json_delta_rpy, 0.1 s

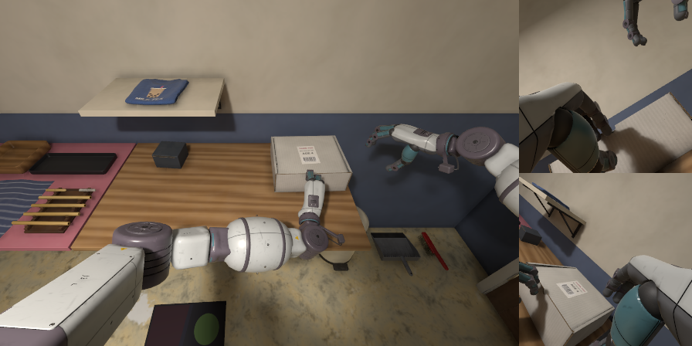R 779 -409 1013, 37 26 -89, 74 51 45, 80, tips 22 8 153, 30 108 155, 5 108 154. L 774 -198 867, 85 -9 -52, -52 6 -85, 27, tips 21 -35 153, 30 -81 155, 5 -83 155. Base. Head 0 43. Camera 165 -1 1504, 73 0 -68, 0 -100 0

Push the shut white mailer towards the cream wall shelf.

{"left": {"position": {"x": -10.4, "y": 10.4, "z": 9.7}, "rotation": {"roll": -0.1, "pitch": 0.4, "yaw": -0.5}, "grip": 0.38, "thumb": {"thumb_x": 0.0, "thumb_y": 4.0, "thumb_z": 0.0}, "index": {"index_x": 0.0, "index_y": -3.3, "index_z": 0.8}, "middle": {"middle_x": 0.0, "middle_y": -3.4, "middle_z": 0.8}}}
